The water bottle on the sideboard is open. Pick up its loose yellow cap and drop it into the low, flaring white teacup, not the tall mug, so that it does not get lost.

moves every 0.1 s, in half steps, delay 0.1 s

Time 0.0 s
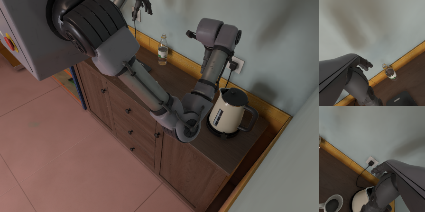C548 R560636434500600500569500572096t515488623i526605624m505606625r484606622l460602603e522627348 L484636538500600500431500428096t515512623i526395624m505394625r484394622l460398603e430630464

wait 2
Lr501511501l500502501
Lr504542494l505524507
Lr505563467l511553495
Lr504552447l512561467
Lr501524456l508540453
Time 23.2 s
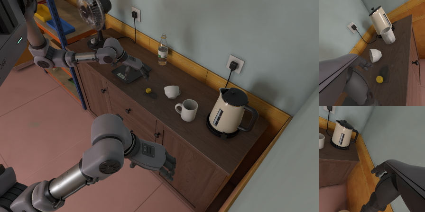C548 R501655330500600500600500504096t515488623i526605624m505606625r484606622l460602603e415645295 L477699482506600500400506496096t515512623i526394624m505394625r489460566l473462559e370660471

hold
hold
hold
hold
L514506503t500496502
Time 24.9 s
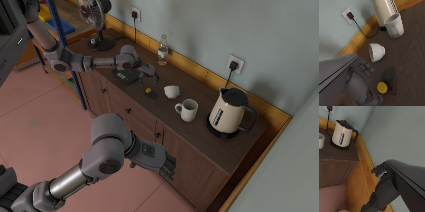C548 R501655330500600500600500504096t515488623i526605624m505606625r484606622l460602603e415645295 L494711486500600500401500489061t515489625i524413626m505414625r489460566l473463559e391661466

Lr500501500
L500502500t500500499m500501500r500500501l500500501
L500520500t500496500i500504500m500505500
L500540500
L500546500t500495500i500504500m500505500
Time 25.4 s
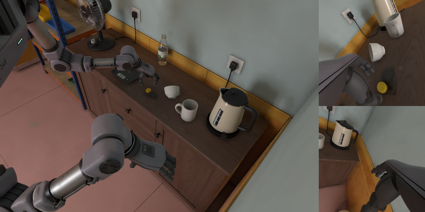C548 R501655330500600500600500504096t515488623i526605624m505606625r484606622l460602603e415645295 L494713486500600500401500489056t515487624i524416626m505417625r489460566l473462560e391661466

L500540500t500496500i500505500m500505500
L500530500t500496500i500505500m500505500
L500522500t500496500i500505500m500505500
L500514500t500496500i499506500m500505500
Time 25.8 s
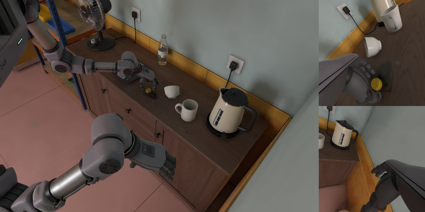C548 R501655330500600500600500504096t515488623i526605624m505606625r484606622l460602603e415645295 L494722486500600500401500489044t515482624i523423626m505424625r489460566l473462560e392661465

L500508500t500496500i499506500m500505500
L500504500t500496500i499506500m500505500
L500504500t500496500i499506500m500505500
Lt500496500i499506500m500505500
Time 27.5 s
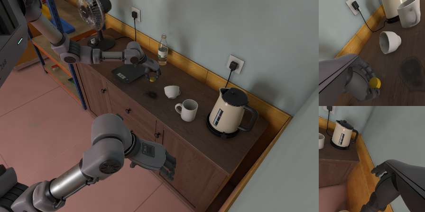C548 R501655330500600500600500504096t515488623i526605624m505606625r484606622l460602603e415645295 L500717505500600500401500489025t515475624i522435626m505436625r489460560l473462554e400656478

L503528518t501484496i499509497l500499498
L500520506t501487497i499508498
L500514502t501489497i499507498m500504498r500499499l500499499
Lt502489498r500498499l500499499
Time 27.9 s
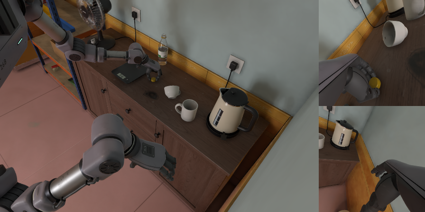C548 R501655330500600500600500504096t515488623i526605624m505606625r484606622l460602603e415645295 L501723510499600500401499489025t514475624i522435626m505436625r488459557l473461552e405654479

L502502500
Ll500499499
hold
Lt501491498i500505499m500502499
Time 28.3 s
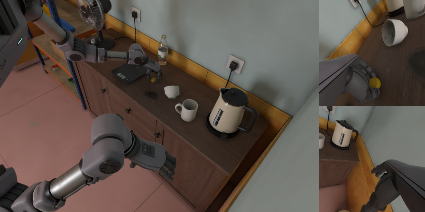C548 R501655330500600500600500504096t515488623i526605624m505606625r484606622l460602603e415645295 L502724510499600500401499489025t515476625i522435625m505436625r488457556l472460551e406654479

Lt500497500i500502500m500501500
Lt500501500i500499500m500499500l500501501
hold
Lt500501500i500499500m500499500
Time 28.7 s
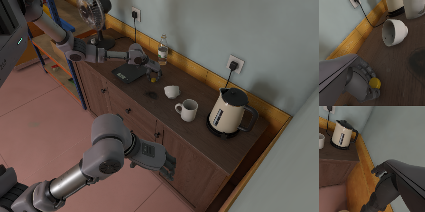C548 R501655330500600500600500504096t515488623i526605624m505606625r484606622l460602603e415645295 L502724510500600500401500489027t515477625i522435626m505435625r488457556l472460551e406654479

Li500499500m500499500
Lt500503500i500496500m500497500
Lt500506500i501490500m500493500r500501503l500501502
Lt501510499i501486499m500489500r500502506l500501504
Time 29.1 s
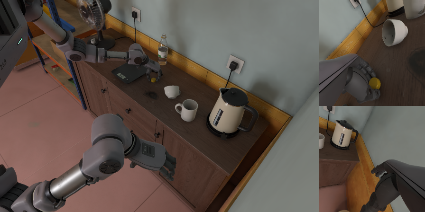C548 R501655330500600500600500504096t515488623i526605624m505606625r484606622l460602603e415645295 L502724510499600500401499489031t515479625i522432625m505433625r488457556l472461552e406654479

Lt501514499i502482499m500488500r500503507l500502505
Lt500511499i502482498m500488500r500502506l500501505
Lt500509500i501490500m500488500r500501504l500501504
Lt500508500i501494501m500485500r500500503
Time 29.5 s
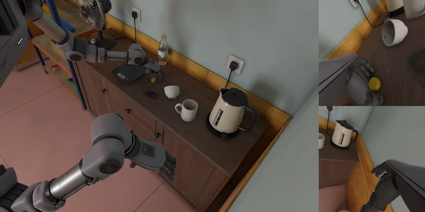C548 R501655330500600500600500504096t515488623i526605624m505606625r484606622l460602603e415645295 L502724510499600500401499489062t515492624i524412624m505419625r489460563l473463557e406654479

Lt500510500i500495501m500486500
Lt500511501i501492501m500484500
Lt500511500m500484499
Lt500509498i501494500m500485499
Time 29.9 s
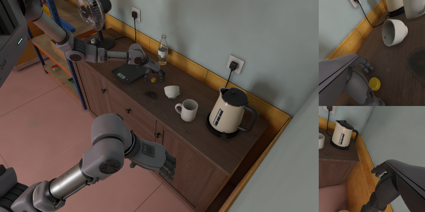C548 R501655330500600500600500504096t515488623i526605624m505606625r484606622l460602603e415645295 L502724510500600500401500489088t515505625i525403626m505401625r489460566l473463559e406654479

Li501495500m500493500
Lt500504499i501494499m500500501
Lm500504501
hold
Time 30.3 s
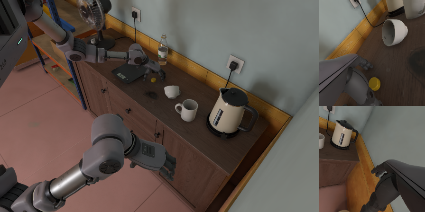C548 R501655330500600500600500504096t515488623i526605624m505606625r484606622l460602603e415645295 L502724510499600500401499489096t515512623i526395625m505391625r489460566l473463559e406654479

hold
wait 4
L500496500
L500482498
L502462498498500500500
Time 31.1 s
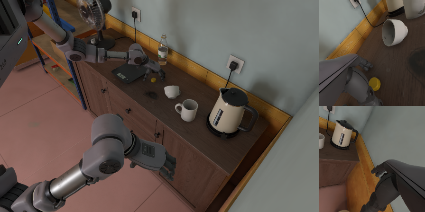C548 R501655330500600500600500504096t515488623i526605624m505606625r484606622l460602603e415645295 L502724510499600500401499489096t515513623i526395624m505394625r489460566l473463559e405654479

L508438493494500498500
L517422487490500499500
L532416474482502497500
L549416460474502498500
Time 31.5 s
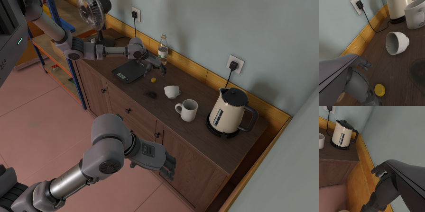C548 R501655330500600500600500504096t515488623i526605624m505606625r484606622l460602603e415645295 L503712508500600496401500489096t515513623i526395624m505394625r489460566l473463559e403653482

L562434447468504496500
L570458439466504496500
L566482437470502498500
L558498444478502498500
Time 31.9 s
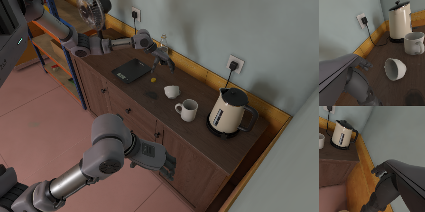C548 R501655330500600500600500504096t515488623i526605624m505606625r484606622l460602603e415645295 L516698497502597475400500492096t515513623i526395624m505394625r489460566l473463559e413649482

L545508455484502499500
L534512466492500499500
L523510478
L511510485498500500500
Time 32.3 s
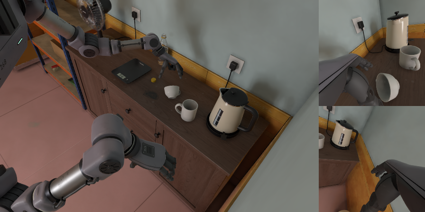C548 R501655330500600500600500504096t515488623i526605624m505606625r484606622l460602603e415645295 L526698486503593463400500493096t515513623i526395624m505394625r489460566l473463559e424646476

L506504494
hold
hold
hold
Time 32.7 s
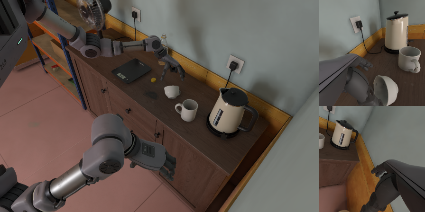C548 R501655330500600500600500504096t515488623i526605624m505606625r484606622l460602603e415645295 L527700484503593462400500493096t515513623i526395624m505394625r489460566l473463559e426645475

L501524492
L501546482
L500558476
L502554478
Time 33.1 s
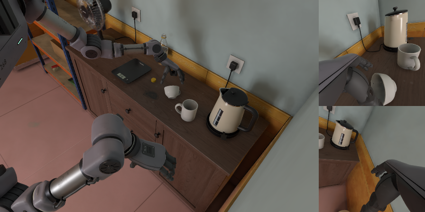C548 R501655330500600500600500504096t515488623i526605624m505606625r484606622l460602603e415645295 L528706482503593462400500493096t515513623i526395624m505394625r489460566l473463559e427645473

L503546482
L501538486
L499526490
L500516494
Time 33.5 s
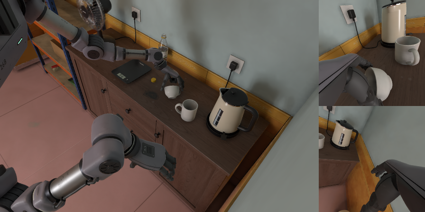C548 R501655330500600500600500504096t515488623i526605624m505606625r484606622l460602603e415645295 L528715478503592462400500493096t515513623i526395624m505394625r489460566l473463559e431643470

hold
hold
hold
Lt500497501i500503501m500504500
Lt500495501i500505501m500505500
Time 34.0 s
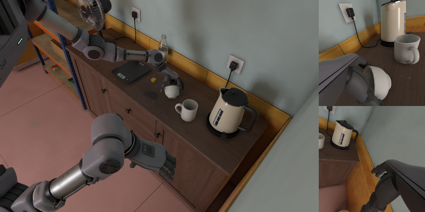C548 R501655330500600500600500504096t515488623i526605624m505606625r484606622l460602603e415645295 L528716478503593462400500493096t515513623i526395624m505394625r489460566l473463559e432643469

Lm500505500
Lt500496501i500505500m500505500
Lt500495500i500505500m500505500
Lt500494500m500505500
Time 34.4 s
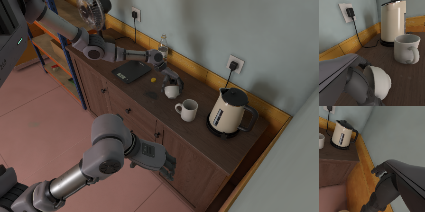C548 R501655330500600500600500504096t515488623i526605624m505606625r484606622l460602603e415645295 L528716478503593462400500493091t515507624i525401626m505400625r489460566l473463559e432643469

Li500505500m500505500
Lt500495500i500504500m500505500
Lt500494500i500504500m500505500
Lt500497500i500504500m500501500
Li500500499
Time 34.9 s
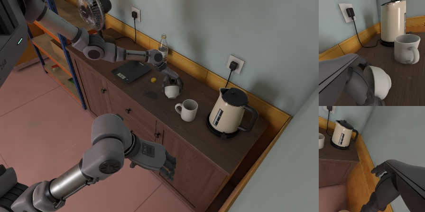C548 R501655330500600500600500504096t515488623i526605624m505606625r484606622l460602603e415645295 L528716478503593462400500493079t515500624i525407626m505406625r489460566l473463559e432643469

Lt500491501i500503500m500504500r500500499
Lt500482501i500507501m500509500r500500497l500500498
Lt501477500i499511501m500511499
Lt501479500m500512499r500500497l500500497
Lt502479499i499512500m500513499r500500497
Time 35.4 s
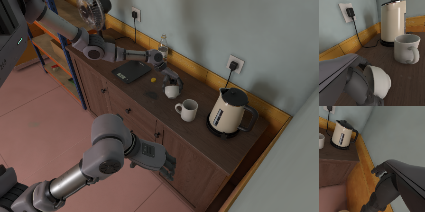C548 R501655330500600500600500504096t515488623i526605624m505606625r484606622l460602603e415645295 L528716478503593462400500493075t515497624i525408625m505406625r489460563l473463558e432643469

Ll500500498
Lr500500497l500500498
hold
L498492500502500500500t502479500r500499497l500499498
L496480500504500500500
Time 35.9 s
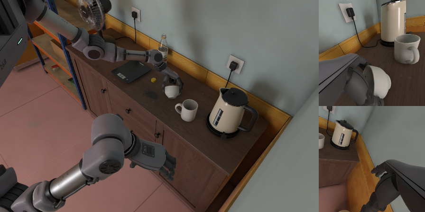C548 R501655330500600500600500504096t515488623i526605624m505606625r484606622l460602603e415645295 L528716478503593462400500493075t515497624i525408625m505407625r489460559l473463554e432643469

L490472501510500499500
L482468499518500501500m500512499r500499498l500499498
L474470500524498502500
L468474498530498502500
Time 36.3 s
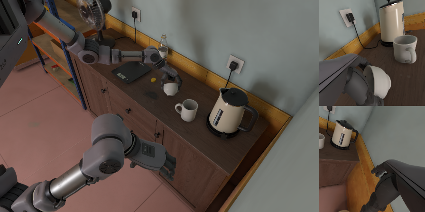C548 R501655330500600500600500504096t515488623i526605624m505606625r484606622l460602603e415645295 L525711478502596472400500492075t515497624i525408625m505407625r488458556l473461552e425648468

L464480499534498504500
L460486501536498503500i499511501r500499500l500499499
L462490501534498504500
L464494501534500504500
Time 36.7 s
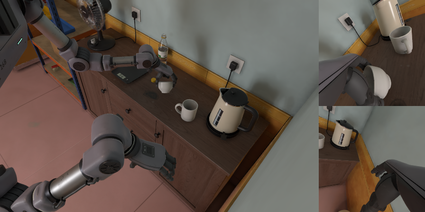C548 R501655330500600500600500504096t515488623i526605624m505606625r484606622l460602603e415645295 L517707479501600497400500491075t515497624i525408625m505407625r488458556l472461551e415655461

L464496501534500504500
L462500499536498503500
L462502499536498503500
L462506501536498505500
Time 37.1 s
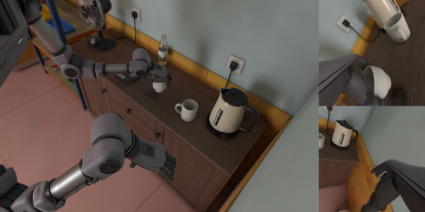C548 R501655330500600500600500504096t515488623i526605624m505606625r484606622l460602603e415645295 L509706480498598522401501490075t515497624i525408626m505407625r488457556l472460551e408659453

L464508503534498506500
L464510501534498504500
L466514498532498504500
L470516500528500504500
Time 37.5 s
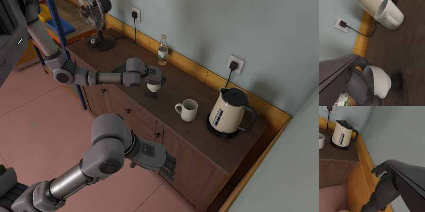C548 R501655330500600500600500504096t515488623i526605624m505606625r484606622l460602603e415645295 L502708481495590543401500488075t515497624i525408626m505407625r488457556l472460551e401661445

L478518502524500502500
L484520501518500503500
L490516501510500501500
L496508500
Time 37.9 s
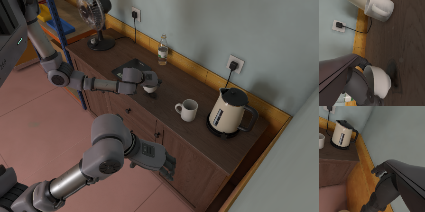C548 R501655330500600500600500504096t515488623i526605624m505606625r484606622l460602603e415645295 L496712482493580559401500488075t515497624i525408626m505407625r488457556l472460551e397661442

hold
hold
hold
L500506500
L500514500
